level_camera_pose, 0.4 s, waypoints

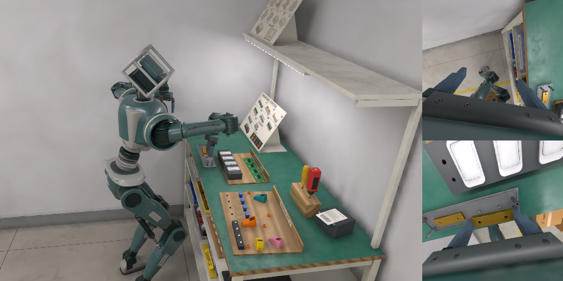R 34 927 1839, -15 99 -3, 14 0 -99, 84. L -268 814 2190, 1 100 0, 96 -1 -27, 110. Base. Camera 997, 2 42 91, 100 -5 0
R509732710485599497514500401084 L433704797501600500596499473110 B500500500

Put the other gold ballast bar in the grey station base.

R508739712485599497518500402074
